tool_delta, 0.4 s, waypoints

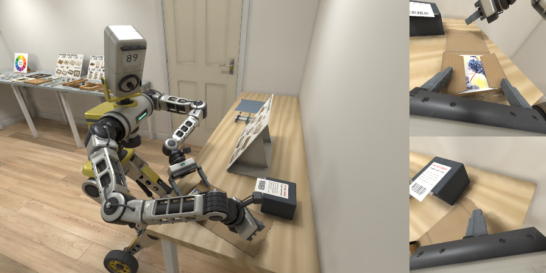R 171 553 439, 69 68 25, 34 1 -94, 0. L -39 563 608, 51 50 -70, -81 0 -59, 110. Base. Camera 606, 0 48 88, 100 0 0

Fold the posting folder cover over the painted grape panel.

R498533537498500501500 L494499503500498500501 B500500500
